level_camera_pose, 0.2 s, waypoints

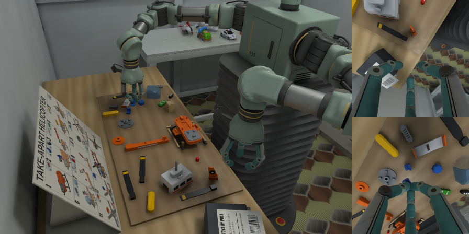R -166 598 959, -1 100 0, 85 1 53, 3, tips 0 -9 146, 7 4 146, -9 6 146. L 186 528 536, -1 100 0, 21 0 98, 38, tips 0 27 147, 23 -14 147, -23 -13 147. Base. Camera 686, 1 58 81, 100 -2 0
R459650490499600500585501553003t500500500i500500500m500500500 L547632384499600500521500598038t500500500i500500500m500500500 B500500500

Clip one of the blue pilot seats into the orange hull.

R469649481500600500560500580000t500505497i495497497m507495496
